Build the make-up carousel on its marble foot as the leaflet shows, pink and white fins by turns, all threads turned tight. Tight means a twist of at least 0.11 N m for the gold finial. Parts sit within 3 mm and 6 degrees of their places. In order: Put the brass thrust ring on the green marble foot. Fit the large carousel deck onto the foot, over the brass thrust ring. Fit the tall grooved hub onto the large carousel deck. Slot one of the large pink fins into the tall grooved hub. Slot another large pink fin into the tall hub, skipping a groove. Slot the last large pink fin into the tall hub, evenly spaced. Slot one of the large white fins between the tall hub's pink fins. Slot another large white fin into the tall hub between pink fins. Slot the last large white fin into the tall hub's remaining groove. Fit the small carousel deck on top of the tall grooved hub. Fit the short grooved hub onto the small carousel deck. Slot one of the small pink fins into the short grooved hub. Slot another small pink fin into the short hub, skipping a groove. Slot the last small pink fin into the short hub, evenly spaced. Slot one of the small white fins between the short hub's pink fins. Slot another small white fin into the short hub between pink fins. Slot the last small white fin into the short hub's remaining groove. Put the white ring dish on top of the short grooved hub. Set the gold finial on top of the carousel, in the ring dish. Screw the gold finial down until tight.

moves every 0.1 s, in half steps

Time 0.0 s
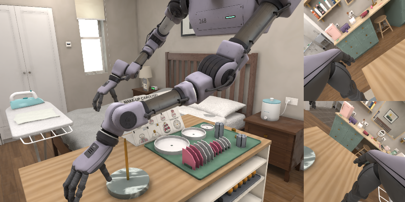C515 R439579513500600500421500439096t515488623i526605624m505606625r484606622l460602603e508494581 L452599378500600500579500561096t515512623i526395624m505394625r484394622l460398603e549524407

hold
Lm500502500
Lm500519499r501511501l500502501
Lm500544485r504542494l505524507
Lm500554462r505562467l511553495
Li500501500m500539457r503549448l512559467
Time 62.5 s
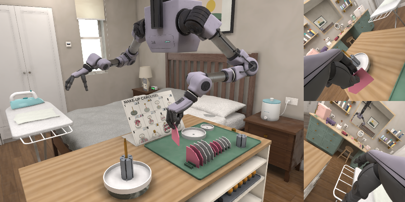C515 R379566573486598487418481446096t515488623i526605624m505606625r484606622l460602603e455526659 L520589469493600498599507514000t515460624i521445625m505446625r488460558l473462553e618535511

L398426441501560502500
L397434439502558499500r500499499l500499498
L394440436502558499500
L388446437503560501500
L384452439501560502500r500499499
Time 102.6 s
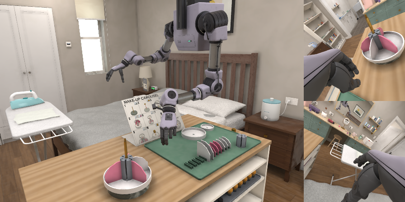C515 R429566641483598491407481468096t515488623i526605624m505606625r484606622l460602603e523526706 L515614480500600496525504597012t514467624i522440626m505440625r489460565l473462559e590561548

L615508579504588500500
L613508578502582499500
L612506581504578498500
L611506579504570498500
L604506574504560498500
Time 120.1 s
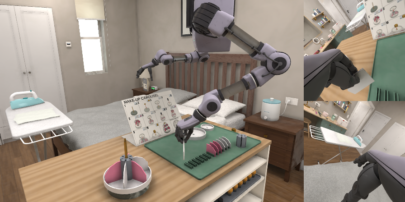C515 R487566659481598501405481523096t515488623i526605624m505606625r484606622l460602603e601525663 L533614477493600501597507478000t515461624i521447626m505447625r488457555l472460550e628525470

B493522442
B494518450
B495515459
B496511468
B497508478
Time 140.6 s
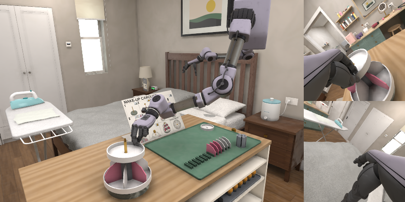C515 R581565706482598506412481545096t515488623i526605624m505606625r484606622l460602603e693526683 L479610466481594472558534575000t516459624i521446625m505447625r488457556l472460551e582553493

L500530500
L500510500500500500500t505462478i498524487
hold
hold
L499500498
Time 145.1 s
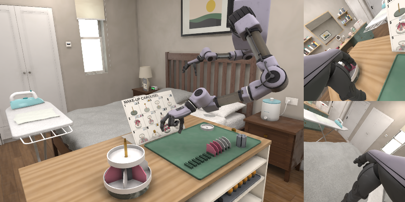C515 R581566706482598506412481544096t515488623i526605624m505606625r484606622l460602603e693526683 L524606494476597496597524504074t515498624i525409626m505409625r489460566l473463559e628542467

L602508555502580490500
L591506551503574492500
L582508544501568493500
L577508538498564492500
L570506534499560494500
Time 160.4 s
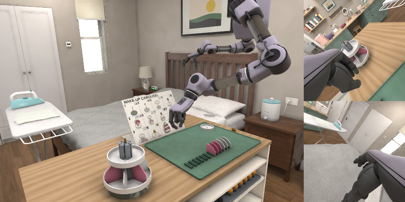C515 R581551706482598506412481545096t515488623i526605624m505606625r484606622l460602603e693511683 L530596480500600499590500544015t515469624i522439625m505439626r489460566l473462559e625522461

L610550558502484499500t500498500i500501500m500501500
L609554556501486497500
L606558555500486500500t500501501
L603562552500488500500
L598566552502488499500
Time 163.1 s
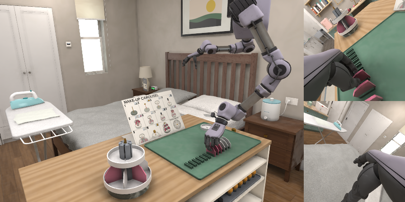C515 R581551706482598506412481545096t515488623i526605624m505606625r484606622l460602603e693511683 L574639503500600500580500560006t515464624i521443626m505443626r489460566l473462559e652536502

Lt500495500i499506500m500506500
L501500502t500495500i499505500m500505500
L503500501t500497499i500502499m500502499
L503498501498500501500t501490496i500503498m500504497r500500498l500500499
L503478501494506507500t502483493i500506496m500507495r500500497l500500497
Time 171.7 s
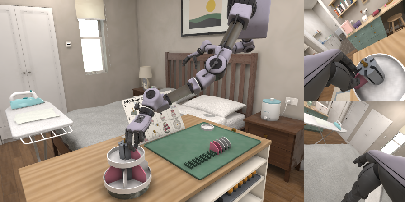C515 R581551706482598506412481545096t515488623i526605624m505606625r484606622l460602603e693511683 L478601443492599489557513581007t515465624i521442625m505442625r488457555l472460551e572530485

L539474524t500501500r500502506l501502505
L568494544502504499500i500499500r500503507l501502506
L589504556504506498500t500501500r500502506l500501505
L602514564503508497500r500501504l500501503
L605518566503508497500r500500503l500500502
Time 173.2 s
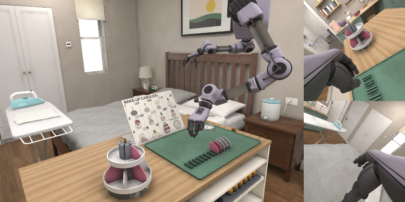C515 R581551706482598506412481545096t515488623i526605624m505606625r484606622l460602603e693511683 L552611490498600498575503566012t515467624i522440625m505440625r489460566l473462559e645534486

L603540567503508497500
L602544565505508498500
L592548557505508498500
L574548546504506498500
L550544532502504499500
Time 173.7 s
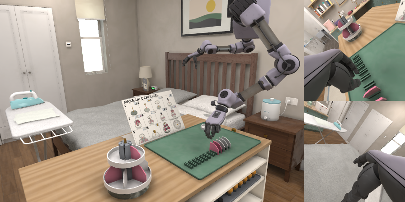C515 R581551706482598506412481545096t515488623i526605624m505606625r484606622l460602603e693511683 L576623506500600500579500561012t515467624i522440625m505440625r489460566l473462559e661530503

L530538517
L511522506
hold
hold
L499516498
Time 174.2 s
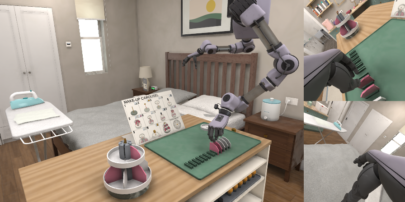C515 R581551706482598506412481545096t515488623i526605624m505606625r484606622l460602603e693511683 L580628508500600500580500560012t515467624i522440625m505440625r489460566l473462559e662530506

L499534498
L500540500
L500538500
L500532500
L497524499
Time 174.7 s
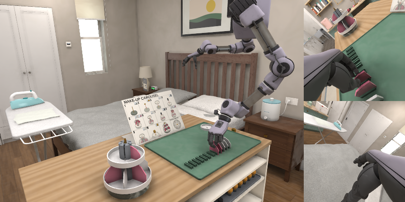C515 R581551706482598506412481545096t515488623i526605624m505606625r484606622l460602603e693511683 L580637508500600500580500560012t515467624i522440625m505440625r489460566l473462559e657534506

hold
L502504499
hold
hold
hold
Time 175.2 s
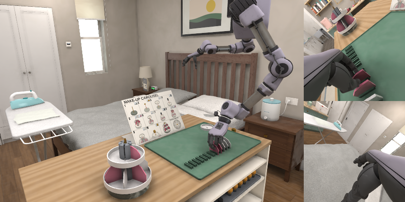C515 R581551706482598506412481545096t515488623i526605624m505606625r484606622l460602603e693511683 L580639508500600500580500561012t515467624i522440625m505440625r489460566l473462559e656534505

L498500501i500502500m500502500
Lt500496501i499505500m500505500
Li499506500m500505500
L501500502t500495500i499506500m500506500
Lt500494500i499506500m500505500
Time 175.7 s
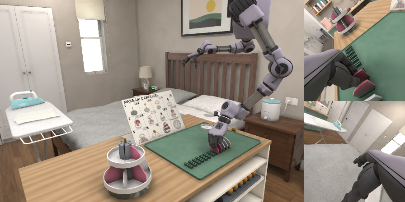C515 R581551706482598506412481545096t515488623i526605624m505606625r484606622l460602603e693511683 L580639508500600500580500561002t515463625i521446626m505446626r489460566l473462559e656534506

L501496502498500501500t500496499i500503499m500502499
L501482502494506507500t501492497i500504498m500503498l500500499
L501462502492514510500t502485494i500507496m500506496r500500497l500500497
L497442497493518510500t503480492i500506496m500507496
L486426493498522505500i499508496r500500497l500500498
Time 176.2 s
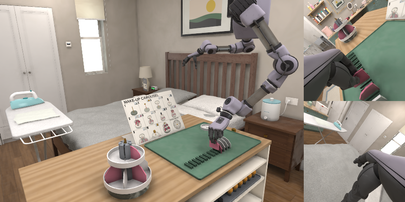C515 R581551706482598506412481545096t515488623i526605624m505606625r484606622l460602603e693511683 L580631508495600496584507554000t515461624i521447626m505448625r489460563l473462557e660531504

L466416489501532502500i499510496m500508496r500500497l500500498
L449408484500542500500t502483494i499511496l500500498
L431410479500550500500r500500497l500500498
L420418475500552500500
L415430473498548501500r500499497l500499498
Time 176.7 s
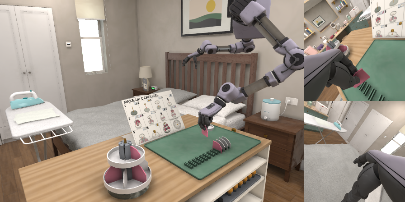C515 R581551706482598506412481544096t515488623i526605624m505606625r484606622l460602603e693511683 L563607503493600499599507515000t515461624i521447626m505448625r489460559l473462554e661524487

L419446476498540501500
L430466481500528500500
L449484486500514500500r500499499l500499498
L475494494
hold
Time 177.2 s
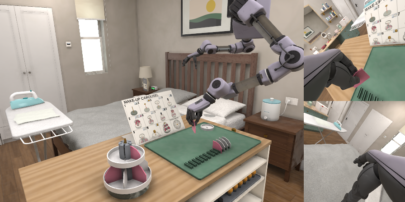C515 R581551706482598506412481545096t515488623i526605624m505606625r484606622l460602603e693511683 L550601499493600500600507497000t515461624i521447626m505448625r488458557l472461551e647522470

L500500500r500499499l500499499
hold
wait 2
B501503500
B505512500
B510524500
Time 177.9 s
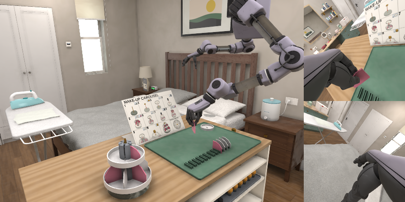C515 R580551705482598506412481544096t515488623i526605624m505606625r484606622l460602603e691511682 L549601498493600500600507498000t515461624i521447626m505448625r488457556l472460550e646522469

B515536500
B520546500
B523555500
B525559500
B524559500
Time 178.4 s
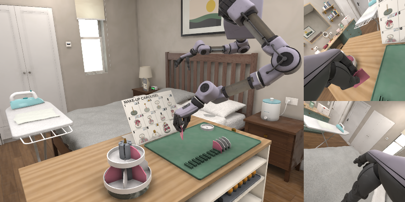C515 R560551686482598506412481545096t515488623i526605624m505606625r484606622l460602603e672511663 L530601479493600500600507498000t515461624i521447626m505448625r488457556l472460550e627522450

B524558500
B522553500
B520546500
B515535500
B510524500
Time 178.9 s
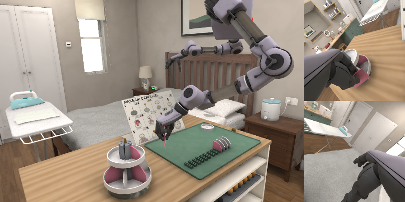C515 R540551666482598506412481545096t515488623i526605624m505606625r484606622l460602603e652511644 L509601459493600500600507498000t515461624i521447626m505448625r488457556l472460550e606522430

B504511500
Li499512495m500507497
hold
hold
hold
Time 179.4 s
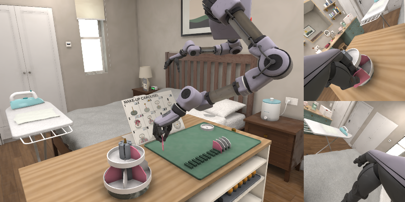C515 R538551664482598506412481545096t515488623i526605624m505606625r484606622l460602603e650511642 L508601457493600500600507498000t515461624i521447626m505447625r488457556l472460550e605522428

hold
L496482495499502498500
L489466490498506495500
L476464476493512490500
L465478466491518484500
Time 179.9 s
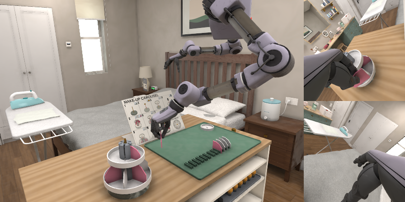C515 R538551664482598506412481544096t515488623i526605624m505606625r484606622l460602603e650511642 L505596455497600498600503493000t515461624i521447626m505447625r488457556l472460550e599517420

L445488452487530477500
L427494445488542473500
L416488450490552474500
L416480461495556476500
L418472474503556483500
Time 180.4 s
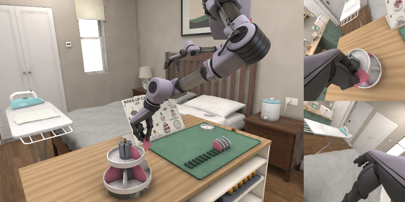C515 R538551664482598506412481545096t515488623i526605624m505606625r484606622l460602603e650511641 L488593442515598486588481456000t515461624i521447626m505447625r488457556l472460550e565502403

L421468486511554491500
L429466493516552497500
L428464497520552504500
L428464502523548512500
L433470507525544517500
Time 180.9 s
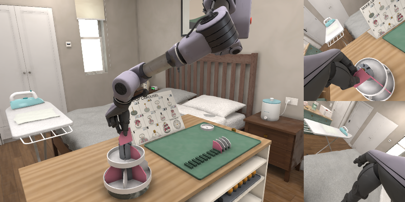C515 R538551664482598506412481545096t515488623i526605624m505606625r484606622l460602603e650511641 L468583440509599494558489419000t515461624i521447626m505447625r488457556l472460550e545496403

L445486510522534519500
L458504508516524517500
L477522506509514511500
L486530504505508506500
L494522501
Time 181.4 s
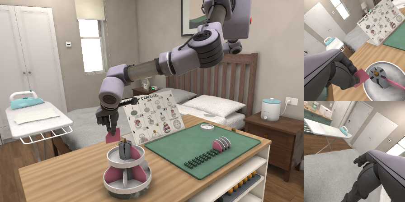C515 R538551664482598506412481545096t515488623i526605624m505606625r484606622l460602603e650511641 L457585442497600506540507409000t515461624i521447626m505447625r488457556l472460550e540507411

L498510501501500502500
hold
hold
hold
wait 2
L501500502
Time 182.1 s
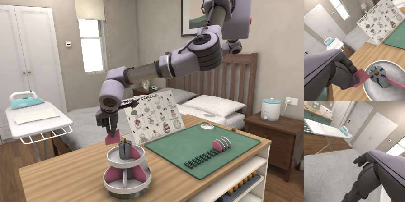C515 R538551664482598506412481545096t515488623i526605624m505606625r484606622l460602603e650511641 L457586443496600507540507409000t515461624i521447626m505447625r488457556l472460550e540509412

hold
hold
hold
L503506501501498497500
L506514504500496496500
L504520505
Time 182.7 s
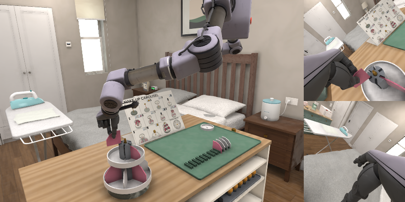C515 R538551664482598506412481545096t515488623i526605624m505606625r484606622l460602603e650511641 L458588443498600507542507410000t515461624i521447626m505447625r488457556l472460550e541510413

L501518502499498498500
L500512500
hold
hold
hold
L500518500
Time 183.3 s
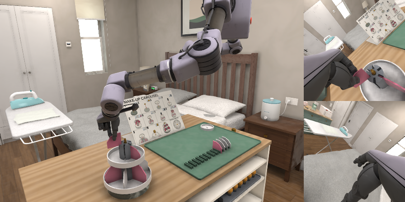C515 R538551664482598506412481545096t515488623i526605624m505606625r484606622l460602603e650511641 L458590443499600507543506410000t515461624i521447626m505447625r488457556l472460550e541512414

L502538499
L503554501501498502500
L503560501
L501548502498498501500
L500530500
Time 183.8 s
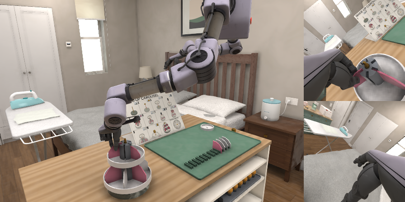C515 R538551664482598506412481545096t515488623i526605624m505606625r484606622l460602603e650511641 L458602444498600507544507410000t515461624i521447626m505447625r488457556l472460550e540521422

L499516498
L500506500
hold
hold
L500502500t501487496i499509497m500506498
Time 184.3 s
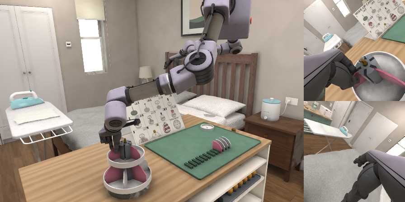C515 R538551664482598506412481545096t515488623i526605624m505606625r484606622l460602603e650511641 L458604443498600506544506410000t515461624i521447626m505447625r488457556l472460550e539522424

L500504500t500496499i500503499m500502499
Lt500501500i500499500m500499500
hold
Li500499500m500499500
L502498499t500500499i500499500m500499500
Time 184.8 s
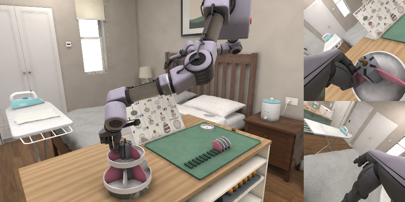C515 R538551664482598506412481545096t515488623i526605624m505606625r484606622l460602603e650511641 L458605443498600506544506410002t515463625i521445626m505446626r488457556l472460550e539522424

L500480500t500503500i500497500m500497500
L500458500t500506500i501494500m500494500r500501503l500501503
L502442499500498500500t500504500r500502506l501502505
L511438499500496500500t500501500i500497500r500503507l501502506
L522446501500490500500r500501506l500501505
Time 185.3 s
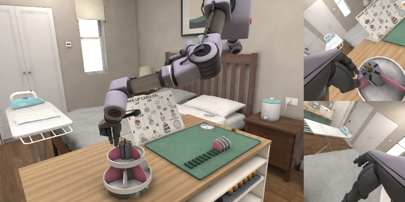C515 R538551664482598506412481544096t515488623i526605624m505606625r484606622l460602603e650511642 L459594443498600505545506411013t515467624i522439626m505440626r489460561l473462555e542514415

L537456503500484500500r500500504l500501504
L556474507500478500500
L569488510500474500500l500500501
L570500510502472499500r500500501
L561506509502472499500
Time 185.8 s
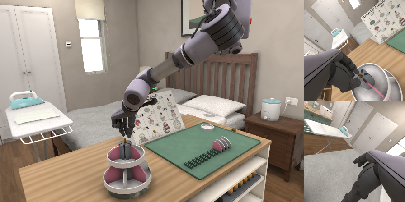C515 R538551664482598506412481544096t515488623i526605624m505606625r484606622l460602603e650511642 L472588445497600504560505420012t515467624i522439626m505439626r489460565l473463559e549492400

L558512511502472499500
L556514512502474499500
L561516509500470500500
L566520510499466498500
L576528512499458498500
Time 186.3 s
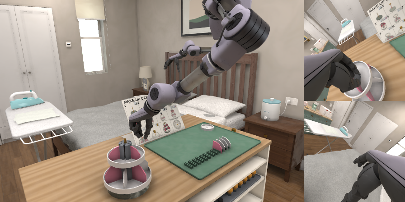C515 R538551664482598506412481545096t515488623i526605624m505606625r484606622l460602603e650511642 L489592447497600503580504441012t515467624i522439626m505439626r489460566l473462559e567496400

L582534511498452501500
L596540513498444501500
L606546515499438498500
L609552516499434498500
L609554516499432498500
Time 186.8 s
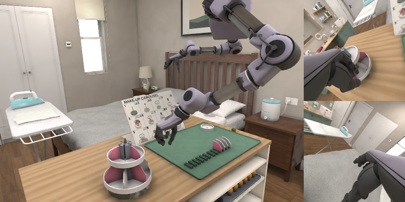C515 R538551664482598506412481545096t515488623i526605624m505606625r484606622l460602603e650511641 L515603451497600501599503489012t515467624i522439626m505439626r489460566l473462559e603513419

L610554514501434497500
L612554515501436497500
L610552514499444498500
L610554516501446497500
L608550515501452497500
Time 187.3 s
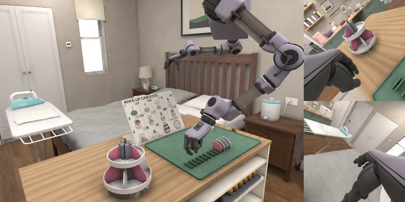C515 R538551664482598506412481545096t515488623i526605624m505606625r484606622l460602603e650511641 L544617454499600500590501543012t515467624i522439626m505439626r489460566l473462559e626517446

L601544513501460497500
L582534511502474499500
L559524508
L532512503
hold
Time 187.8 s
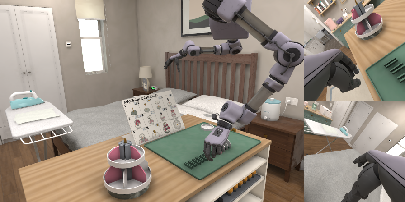C515 R538551664482598506412481545096t515488623i526605624m505606625r484606622l460602603e650511641 L563625457500600500580500560012t515467624i522439626m505439626r489460566l473462559e632515455

hold
hold
B500499500
L500500500 B500494500
B500484500
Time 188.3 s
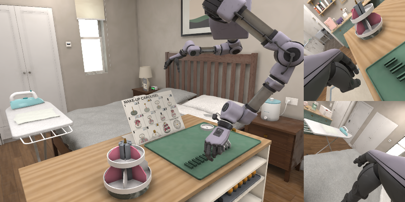C515 R538551664482598506412481545096t515488623i526605624m505606625r484606622l460602603e650511642 L563624457500600500580500560012t515467624i522439626m505439626r489460566l473462559e633515456

B500471501
B500457501
B500447502
B500440502
B500437502
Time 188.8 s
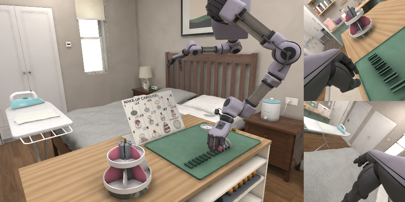C515 R545551682482598506412481544096t515488623i526605624m505606625r484606622l460602603e659511663 L571625475500600501580500560012t515467624i522439626m505439626r489460566l473462559e642515477

B500436501
B500438501
B500445501
B500452502
B499464501
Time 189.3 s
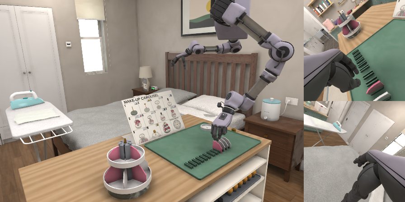C515 R558551714482598506412481544096t515488623i526605624m505606625r484606622l460602603e670511692 L584625507500600501580500561012t515467624i522439626m505439626r489460566l473462559e654515506

B499477501
B500491500
hold
hold
hold
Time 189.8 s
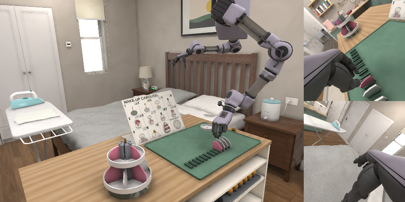C515 R560551718482598506412481544096t515488623i526605624m505606625r484606622l460602603e672511697 L586625512500600500579500561012t515467624i522439626m505439626r489460566l473462559e656515511

hold
hold
hold
L498520501
L494542501
